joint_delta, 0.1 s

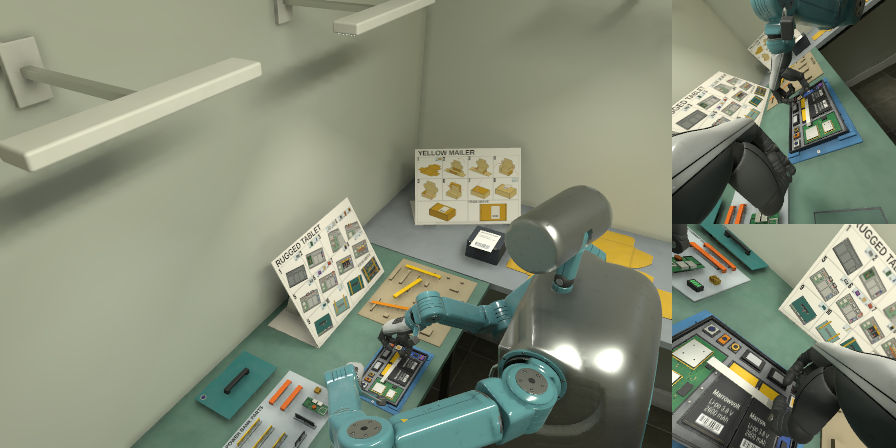R joints 32 3 -46 110 -4 -105 51, 444 -30 28, -11 3 -99, 99 -11 -11, 9, tips 17 30 106, 18 64 108, 7 43 71. L joints 105 58 -122 112 99 -24 -23, 453 184 65, 3 -7 -100, -43 90 -7, 0, tips 21 -44 80, 17 -47 124, 6 -43 74. Torso joints 293. Base. Camera 14 922 1145, 46 -70 -55, -84 -54 -2

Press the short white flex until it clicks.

R506506529502470470539501t500500500i500500500m500500503 L428500519523466638497500t500500500i499499500m500500500 T498 B500500500
